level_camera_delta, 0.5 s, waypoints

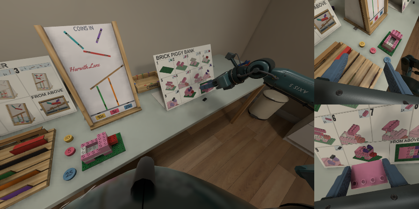R 256 296 465, -47 68 57, 77 0 64, 63. L -487 216 74, 44 64 63, 82 1 -57, 73. Base. Head -5 43. Camera 439, 0 68 73, 100 0 0

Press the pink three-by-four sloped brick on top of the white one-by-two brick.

R315482428500449500490 B500500500
